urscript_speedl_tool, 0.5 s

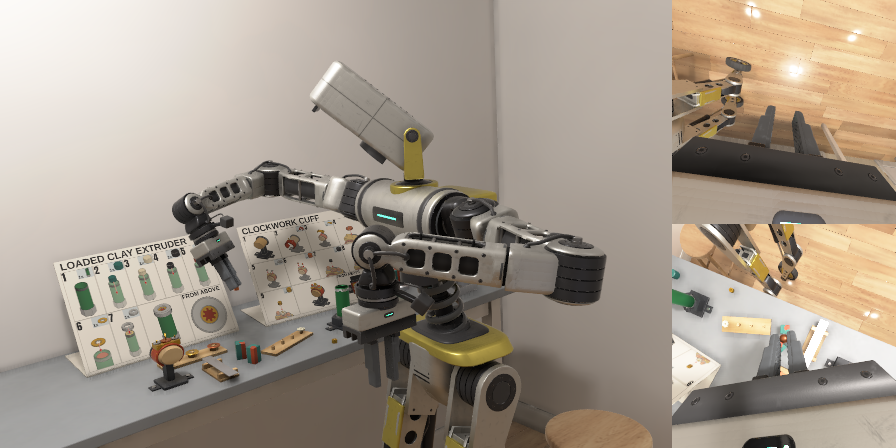R -280 440 1549, 44 89 -14, -30 0 -95, 11. L 40 452 998, 0 100 0, -82 0 -58, 25. Base. Camera 645, -2 20 98, 100 8 0

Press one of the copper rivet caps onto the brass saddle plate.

speedl(in_tool([-0.091, 0.089, -0.012, 0.33, 0.00, -0.62]), a=5) # right
rq_move(254) # right
speedl(in_tool([0.000, 0.000, 0.000, 0.00, 0.00, 0.00]), a=5) # left
rq_move(197) # left
set_base([0.000, 0.000, 0.000])
